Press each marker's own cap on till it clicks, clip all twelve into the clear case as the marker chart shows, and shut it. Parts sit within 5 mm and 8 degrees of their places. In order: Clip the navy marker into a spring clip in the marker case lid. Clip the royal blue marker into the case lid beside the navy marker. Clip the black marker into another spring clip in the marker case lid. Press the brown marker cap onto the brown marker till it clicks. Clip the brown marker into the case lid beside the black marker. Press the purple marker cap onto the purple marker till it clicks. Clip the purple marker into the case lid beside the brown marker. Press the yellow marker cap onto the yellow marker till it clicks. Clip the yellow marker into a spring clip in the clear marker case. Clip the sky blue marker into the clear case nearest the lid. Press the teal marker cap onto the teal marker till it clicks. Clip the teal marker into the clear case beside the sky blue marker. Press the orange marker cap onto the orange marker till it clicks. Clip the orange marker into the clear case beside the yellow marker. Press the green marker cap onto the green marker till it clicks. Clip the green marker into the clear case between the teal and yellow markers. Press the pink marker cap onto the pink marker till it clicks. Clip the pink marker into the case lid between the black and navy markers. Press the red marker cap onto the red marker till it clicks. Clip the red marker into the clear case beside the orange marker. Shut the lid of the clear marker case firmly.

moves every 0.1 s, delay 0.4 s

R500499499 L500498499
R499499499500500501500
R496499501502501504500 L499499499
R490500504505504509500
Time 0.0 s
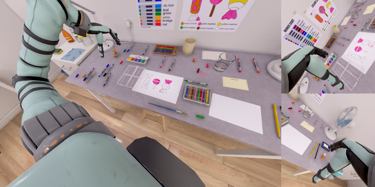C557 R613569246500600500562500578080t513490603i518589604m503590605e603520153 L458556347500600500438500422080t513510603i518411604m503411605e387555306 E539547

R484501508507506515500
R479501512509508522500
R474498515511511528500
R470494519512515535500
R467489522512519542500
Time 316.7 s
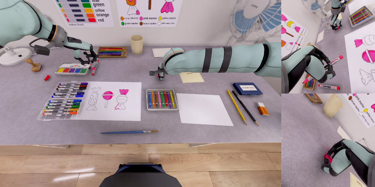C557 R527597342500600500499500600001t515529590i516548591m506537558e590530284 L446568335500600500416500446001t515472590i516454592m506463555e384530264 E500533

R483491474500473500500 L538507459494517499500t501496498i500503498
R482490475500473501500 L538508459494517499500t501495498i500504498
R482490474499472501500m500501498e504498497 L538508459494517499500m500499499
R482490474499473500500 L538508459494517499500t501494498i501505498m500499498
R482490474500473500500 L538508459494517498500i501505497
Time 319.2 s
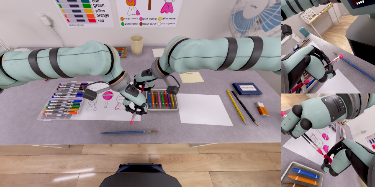C557 R502581308500600502404499527002t515528590i515548592m506538552e594527282 L496581283495597478403500524000t516472591i516454592m506463555e405539283 E500533

hold
hold
Rt501511495i502489493m500499502 Lt500494497i501506496m500500501
R500499499500501500500t503519489i504483487 Lt500490495i501510494
R500499498500505500500t504523486i505480484m500500501 L501498500499498500500t501488494i502512493m500499499
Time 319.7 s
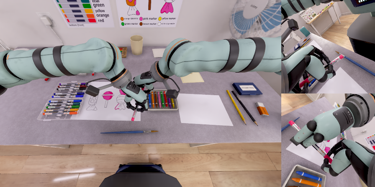C557 R501581305500600502404500528002t515528590i515547591m506538552e594527282 L496581285495598479403500524000t516472591i516454592m506463555e407540284 E500533

R500498497500509500500 L501498501499496501500i501511493
R499498497500508500500i504480484m500501499 L501499501499497501500t501488494m500500498
R499499497500505500500 L501498501t502485492i503513491m500500498
R499499496500503500500 L500498502500501500500t502483490i503515489
R499499496500503500500 L500498503t502481488i504517487
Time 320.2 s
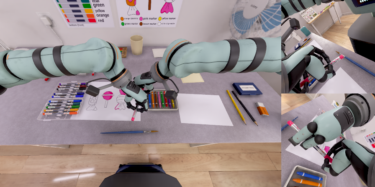C557 R501581305500600502405500533000t514530589i516547590m506537554e594526282 L497580286495597478402500522000t516471590i517455592m506463556e406540284 E500533

R499499495500503500500 L501499503500502499500t502479486i505519485
R499498495500503500500 L501498503t502477484i505520483
R499498495500503500500 L501498503500501500500t502476483i505521482
R499499494500503500500 L501498504500502500500t502477483
R499499494500506500500
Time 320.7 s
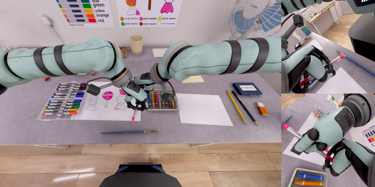C557 R501581305500600501409500541000t512530589i516547591m506538553e594525282 L497581286494597477402499522000t516471591i516455592m506463553e407539284 E500533

R499499495500509500500e496495501 L500498503
Re495496501
R499498495501500500500
R499498495501492500500 L500498502500498500500
R499499495500485500500 L500498502500496501500
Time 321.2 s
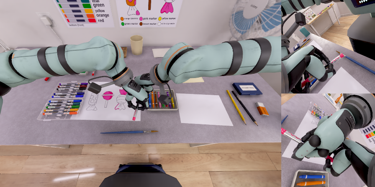C557 R501581304500600501413500550000t510531589i516547591m506538553e593524281 L497581287494597477403500525000t518470591i516455592m506463553e408540285 E500533

R499499496500487500500 L500498503500496501500
R499499496500493500500 L500498503500497500500
R499499495500501500500t509521487i505479483 L500498502500500500500
R499498495500508500500 L500498502500504500500
hold
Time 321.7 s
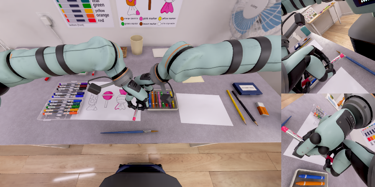C557 R501581304500600501409500541000t511531589i516547591m506538553e593523281 L497580287494597477403499522000t518470591i516455592m506463553e408540285 E500533

R499499495501502500500
hold
L500498503500500500500
hold
R499498496500499500500 L499498502
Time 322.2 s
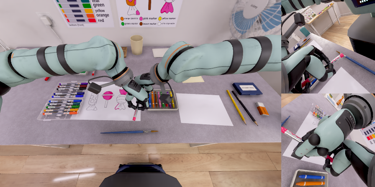C557 R501581304500600501411500545000t511531589i516547591m506538553e593523281 L497580287494597478403500525000t518470591i516455592m506463553e408540285 E500533

R500498497500495500500 L499499500500497500500
R500499499500492500500 L499499498500495500500
R500499501500491500500 L499498497500495501500
R501499503500491500500 L498498496500495501500
R501498502500494500500 Lt501478483i505522480
R501498501
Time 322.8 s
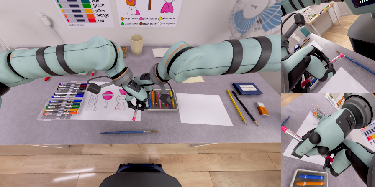C557 R501581305500600501410500543000t512531589i516547591m506538553e593523281 L497580286494597478403500524000t518470591i516455592m506463553e407540285 E500533

hold
hold
Rt505520489i505481485 Lt502482488i504518486
Rt504516492i504484488m500500499 Lt500493497i501507496
Rt503512495i503487491 Lt500501500i500499500
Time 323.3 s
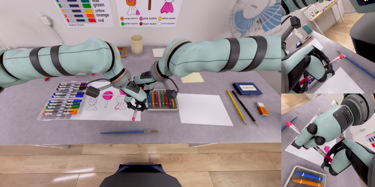C557 R501581305500600501405500531000t516530590i516547591m506538553e594525282 L497580286495597478402499518000t515470591i516455592m506463553e406539284 E500533

Rt503510496i503489493 Lt500501500
Rt502509496i502491494 Lt501502500i500498500
Rt502509496i502492495 Lt501502500i500498500
Rt502508497i502493496 Lt500505499i499493499m500500501
Rt501508497i501493496 Lt500508499i499491499m500501505
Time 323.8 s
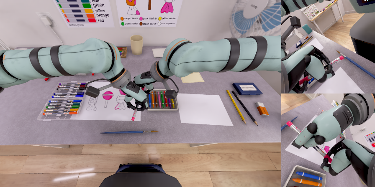C557 R501581305500600501405500531001t516529590i516547591m506538552e594525282 L496580286495597477402499518000t514471591i515454593m506463553e406539284 E500533

Rt501507497 Lt500506500m500500505
Lt500501500i499496500m500500505
Ri500494497 L500497499m500500505
R505499498 L498487499
R509499497t500507497i501495498 L494477498
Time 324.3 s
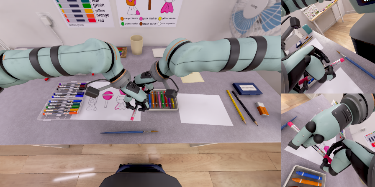C557 R501581306500600501405500532002t517528591i518547591m506538552e594525282 L496580285495597477402499518008t514476590i515448592m506463555e406539284 E500533

R511498496 L482482488e483488489
R508498497500502500500i501495497 L469492482500499500500e470492480
R492501502500512500500 L466490505502492500500
R476502507500523499500 L467484533504485501500
R469503509500527500500 L467481545505483501500
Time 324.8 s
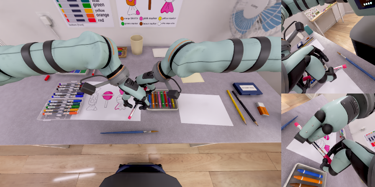C557 R503581305500600501405500532002t517528591i516547591m506538552e596525280 L495575285495597477402499517011t514477590i514444592m506463562e405536283 E500533

R469503509501528500500 L467480547506482501500
R469503509501528500500 L469480547507482502500
R469502509501528501500 L469480548507482502500
R469502508501528501500 L469480548507482501500
R469503508501529500500 L470480547507482501500e501493499
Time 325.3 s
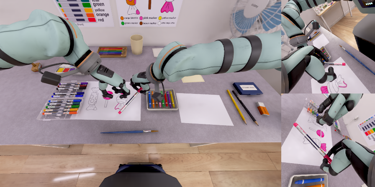C557 R499582307501600501415500553002t517528591i516547591m506538552e588522284 L480569291498598481400498502011t514477590i514444592m506463562e390530271 E500533

R469503509500529500500 L476480547506482501500e507492505
R469503509500528500500 L488480544506483501500
R470502508501528501500 L519487528505489501500
R472502507501526501500 L544495511503495501500
R483501504501516500500 L536497502
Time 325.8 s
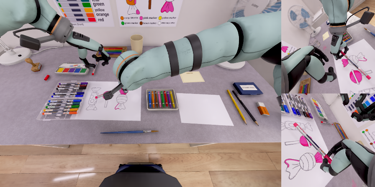C557 R480585313501600500459500591002t517528591i516547591m506538552e561518289 L461558321501600493406499465011t514477590i514444592m506463562e387526266 E500533

hold
L503499498
Rt499507496
B500501500
B500509500
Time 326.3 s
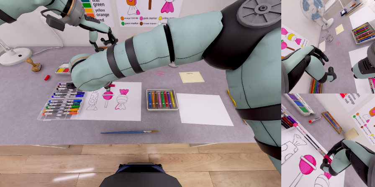C557 R465587317501600500503500600002t517528591i516547591m506538552e535518285 L469553334500600499414500450011t514477590i514444592m506463562e397523274 E500533

B500522500
B500537500
B500548500
B501554500
B501555501
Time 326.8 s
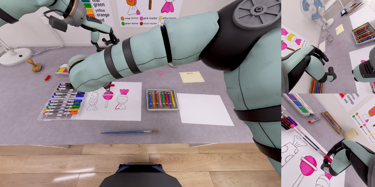C557 R465587318501600500504500600002t515528591i516547591m506538552e533518285 L469553334500600500414500450011t514477590i514444592m506463562e395524275 E500533

B500550501
B500539500
B500526500
hold
hold
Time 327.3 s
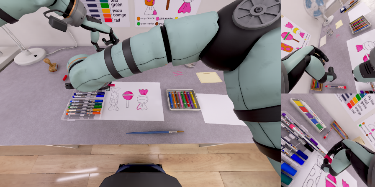C557 R465587318501600500504500600002t515528590i516547591m506538552e532518285 L470553334501600500414500450011t514477590i514444592m506463562e394524275 E500533

hold
hold
hold
hold
hold
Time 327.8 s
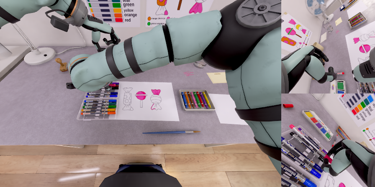C557 R466587318501600500504500600002t515528590i516547591m506538552e536518285 L471553334501600500414500450011t514477590i514444592m506463562e398523275 E500533

hold
hold
hold
R501505500500496506500
R502511501500492510500
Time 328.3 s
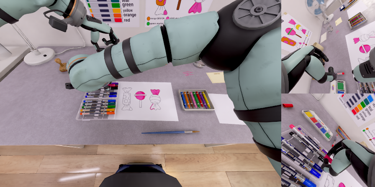C557 R465587318501600500504500600002t515528590i516547591m506538552e535518285 L470553334501600500414500450011t514477590i514444592m506463562e397524275 E500533

R503514500500494508500
R502514499
R501510499
R500506499
hold
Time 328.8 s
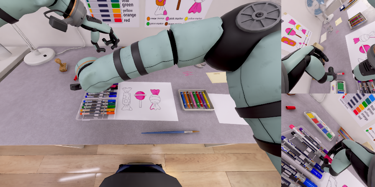C557 R465590318493600500498500600002t515528590i516547591m506538552e539521287 L470553334501600500414500450011t514477590i514444592m506463562e397524275 E500533

hold
hold
hold
hold
hold
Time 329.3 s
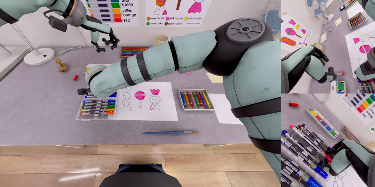C557 R465596318491600500496500600002t515528590i516547591m506538552e540525289 L470553334501600500414500450011t514477590i514444592m506463562e397524275 E500533

R501498498
R502498498
hold
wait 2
Rt500503499i500497499
Rt499500500i500499500
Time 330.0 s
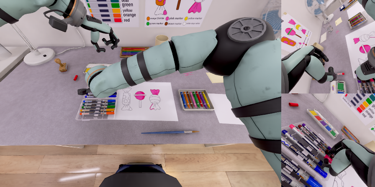C557 R465596318491600500496500600002t515528590i516547591m506538552e540524289 L470553334501600500414500450011t514477590i514444592m506463562e397524275 E500533

Rt500499500i500501500
Rt500498500i500502500
Ri500502499
Rt501498499i500502499
hold
Ri499503500m500499503
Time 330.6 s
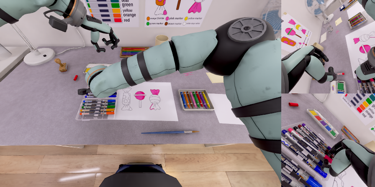C557 R465596318491600500496500600004t514527591i515548592m506538552e541524289 L470553334501600500414500450011t514477590i514444592m506463562e397524275 E500533

R499496498t499501501m500499505
R497493498t499501501
R493493496i500501501m500500505
R488495495m500500505
R485497494
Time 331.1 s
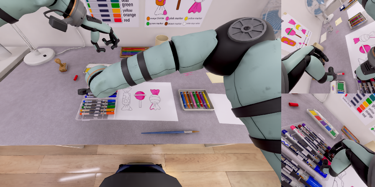C557 R465595318491600500496500600007t515525590i515552591m506538553e540524289 L470553334501600500414500450011t514477590i514444592m506463562e397524275 E500533

R484499493m500500503
R484498494
R484498494
R488499494
R495502496
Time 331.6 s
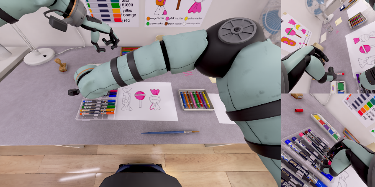C557 R459594316491600499496500600007t515526591i515553592m506537561e536524287 L470553334501600500414500450011t514477590i514444592m506463562e397524275 E500533

R500503499
R501504499
R501503499
R501502499
hold
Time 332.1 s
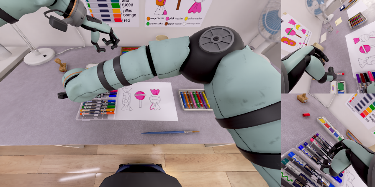C557 R453595314491600500496500600007t515526591i515553592m506537562e529526285 L470553334501600500414500450011t514477590i514444592m506463562e397524275 E500533

hold
hold
hold
hold
hold
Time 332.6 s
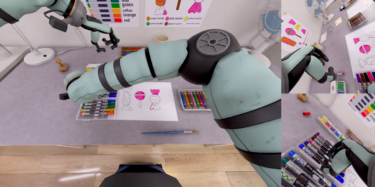C557 R453596314491600500496500600006t515526591i515553592m506537562e529527285 L470553334501600500414500450011t514477590i514444592m506463562e397524275 E500533

R501492499
R501485499
R501481499
R501479499
R501474499
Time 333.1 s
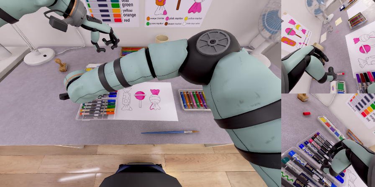C557 R453596314491600499496500600006t515526591i515553592m506537562e529527285 L470553334501600500414500450011t514477590i514444592m506463562e397524275 E500533

R501470499
R501479499
hold
hold
hold
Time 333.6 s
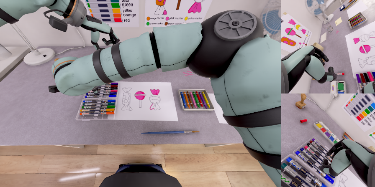C557 R453584314491600500496500600007t515526591i515553592m506537562e530521284 L470553334501600500414500450011t514477590i514444592m506463562e397524275 E500533

hold
R501498498t500497503i499504505
Rt500488511i497515512
Rt500476514i498528513
Rt500471510i499528507
Rt499475503i501521500
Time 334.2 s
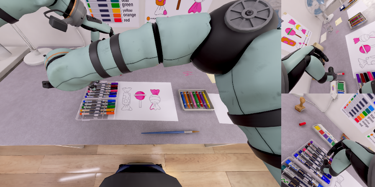C557 R453581314491600500496500600007t515526591i515553592m506537562e531519284 L470553334501600500414500450011t514477590i514444592m506463562e397524275 E500533

Rt498485498
hold
hold
hold
R512499508501488500500t500507501i500497501
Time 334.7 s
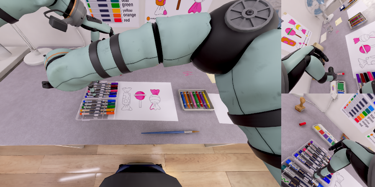C557 R453581314491600500496500600055t514494605i513587605m506537562e531519284 L470553334501600500414500450011t514477590i514444592m506463562e397524275 E500533

R523499516503476500500t500513501i500492501e542512517
R528500519503472501500t500516501i500488501e549514516
R528499519503472501500t500514500i500489500
R527499518503472500500t500513500
R526499518503471500500t500514500i500493499
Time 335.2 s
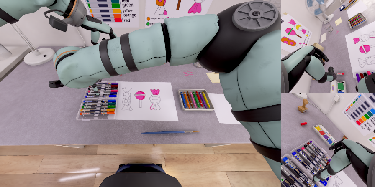C557 R456581316491600500484499599056t513493604i513587605m506537562e535520286 L470553334501600500414501450011t514477590i514444592m506463562e397524275 E500533

R526500518503471500500t500514500i500489500
R527500519503472500500t500511500i500488500
R528499519503472500500t500504500i500488500
R527499518503471500500t500502500i500495500
R526500518503471500500t500502500i500494500
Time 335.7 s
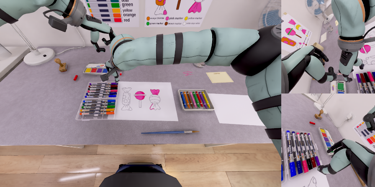C557 R470582327490600500435494576027t513515604i513571605m506537562e560528291 L470553334501600500414500450011t514477590i514444592m506463562e397524274 E500533

R527500518503471500500t500501499i500497499
R527500518503471500500t500506499i500493499m500500499
R524500516503473501500t500499500i500499500m500500501
R514499509502483501500t500503499i500496499m499500500
Rt500499501i500501501
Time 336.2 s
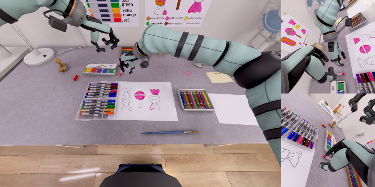C557 R483582337490599500407491536013t513522604i513559606m506537562e572540291 L469553334501600500414500450011t514477590i514444592m506463562e396524274 E500533

R501498498t500502500i500498500
Rt500505499i500495499m500500498
Rt500499500i500501500m500500501 B500501500
R500499499 B504509500
Rm500500501 B511522501
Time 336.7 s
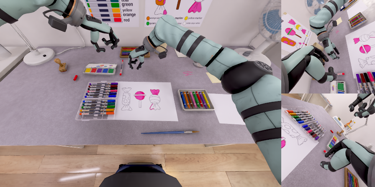C557 R493582344489599499401489500008t513525604i513554605m505537562e569547292 L470553334501600500414500450011t514477590i514444592m506463562e396524274 E500533

B517534501
R494501501500500499500i499500500 B519539501
B518537501
B513528500
B506513500
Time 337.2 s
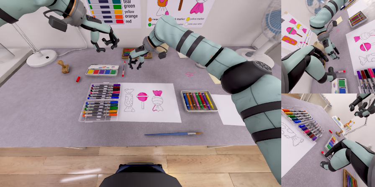C557 R492582345488599500401488500009t513524604i513555605m505537562e569547292 L469553334500600500414500450011t514477590i514444592m506463562e396524275 E500533

hold
hold
hold
hold
hold
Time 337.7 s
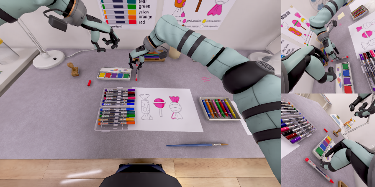C557 R494583343490599499401490500009t513524604i513554605m505537562e572546291 L470553333501600499414501450011t514477590i514444592m506463562e399523273 E500533

hold
hold
R502512498
R501526498
R501525498
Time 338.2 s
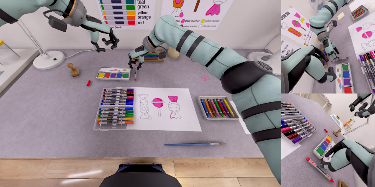C557 R493583344489599500401489500009t513524604i513554605m505537562e569547292 L470553334501600499414500450011t514477590i514444592m506463562e397524274 E500533

R501518498
R501511498
R501505499
R500501499
hold
